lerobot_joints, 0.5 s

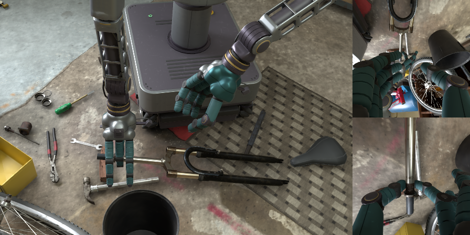R joints 33 108 -17 65 -8 -18 -12, 499 -379 114, 25 -4 -97, 96 -11 25, 15, tips 0 -27 232, 37 127 231, 0 16 234, -37 124 232. L joints 42 105 41 93 61 -33 69, 559 -131 398, 9 -50 -86, 99 0 10, 56, tips 0 44 232, 37 -41 235, 0 -40 234, -37 -41 234. Torso joints 20. Camera 1372 -420 1402, -62 18 -76, 20 98 7
{"right_j1.pos": 33.1, "right_j2.pos": 108.5, "right_j3.pos": -17.2, "right_j4.pos": 65.1, "right_j5.pos": -8.1, "right_j6.pos": -17.8, "right_j7.pos": -12.0, "right_grip.pos": 7, "right_thumb_x.pos": 0.0, "right_thumb_y.pos": -27.5, "right_thumb_z.pos": 231.6, "right_index_x.pos": 36.8, "right_index_y.pos": 127.3, "right_index_z.pos": 230.9, "right_middle_x.pos": 0.0, "right_middle_y.pos": 15.7, "right_middle_z.pos": 234.4, "right_ring_x.pos": -36.8, "right_ring_y.pos": 123.7, "right_ring_z.pos": 232.3, "left_j1.pos": 41.8, "left_j2.pos": 105.4, "left_j3.pos": 40.9, "left_j4.pos": 93.5, "left_j5.pos": 61.2, "left_j6.pos": -33.2, "left_j7.pos": 69.1, "left_grip.pos": 28, "left_thumb_x.pos": 0.0, "left_thumb_y.pos": 43.6, "left_thumb_z.pos": 231.6, "left_index_x.pos": 36.8, "left_index_y.pos": -40.5, "left_index_z.pos": 234.7, "left_middle_x.pos": 0.0, "left_middle_y.pos": -40.4, "left_middle_z.pos": 234.3, "left_ring_x.pos": -36.8, "left_ring_y.pos": -40.8, "left_ring_z.pos": 234.2, "t1.pos": 19.5}

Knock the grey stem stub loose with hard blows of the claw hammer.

{"right_j1.pos": 27.2, "right_j2.pos": 98.5, "right_j3.pos": -17.1, "right_j4.pos": 78.7, "right_j5.pos": -7.9, "right_j6.pos": -18.1, "right_j7.pos": -12.5, "right_grip.pos": 0, "right_thumb_x.pos": 0.0, "right_thumb_y.pos": -8.8, "right_thumb_z.pos": 224.1, "right_index_x.pos": 36.9, "right_index_y.pos": 124.8, "right_index_z.pos": 232.5, "right_middle_x.pos": 0.0, "right_middle_y.pos": -10.9, "right_middle_z.pos": 221.1, "right_ring_x.pos": -36.9, "right_ring_y.pos": 123.9, "right_ring_z.pos": 232.2, "left_j1.pos": 41.9, "left_j2.pos": 105.4, "left_j3.pos": 40.9, "left_j4.pos": 93.6, "left_j5.pos": 61.0, "left_j6.pos": -33.3, "left_j7.pos": 69.3, "left_grip.pos": 28, "left_thumb_x.pos": 0.0, "left_thumb_y.pos": 44.4, "left_thumb_z.pos": 231.6, "left_index_x.pos": 36.9, "left_index_y.pos": -40.4, "left_index_z.pos": 234.7, "left_middle_x.pos": 0.0, "left_middle_y.pos": -40.3, "left_middle_z.pos": 234.4, "left_ring_x.pos": -36.9, "left_ring_y.pos": -41.2, "left_ring_z.pos": 234.3, "t1.pos": 19.8}
